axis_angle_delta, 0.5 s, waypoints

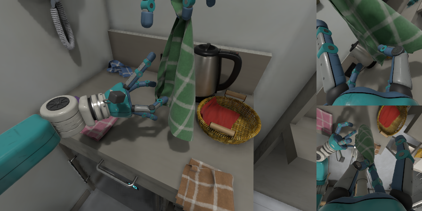R 435 39 493, -2 -14 -99, -56 -82 13, 0, tips 0 -4 124, 76 0 122, 0 4 127, -75 0 122. L 462 88 306, 60 -80 0, -80 -60 0, 55, tips 0 35 123, 96 0 109, 0 -34 123, -93 0 112. Base. Head 13 41. Camera 158 18 534, 73 16 -66, 22 -98 0

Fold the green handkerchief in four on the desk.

right position: 0.0 0.0 0.0; thumb: 0.0 2.1 -1.4; index: 0.0 0.0 0.0; middle: 0.0 -3.4 -2.3; ring: 0.0 0.0 0.0
left position: 0.2 0.9 0.0; gripper: 5.5; thumb: 0.0 0.0 0.0; index: 0.0 0.0 0.0; middle: 0.0 0.0 0.0; ring: -0.3 0.0 -0.3
base: 0.0 0.0 0.0
head: 0.1 0.1
